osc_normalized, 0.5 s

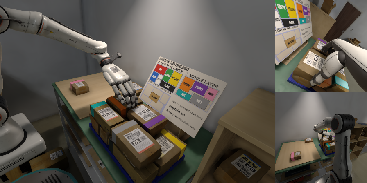R 563 -264 175, 6 -22 -97, -15 -97 21, 136, tips 22 -16 175, 30 150 176, 6 150 177, -17 151 172, -39 144 148. Base. Camera 67 -735 625, 68 53 -51, 65 -76 8

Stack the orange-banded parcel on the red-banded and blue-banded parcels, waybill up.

[0.009, 0.054, 0.153, -0.001, 0.001, 0.014, -1.00, 0.001, -0.007, 0.000, 0.000, 0.000, 0.000, 0.000, 0.000, 0.000, 0.000, 0.000, 0.000, 0.000, 0.000, 0.000, 0.000, 0.000, 0.000]
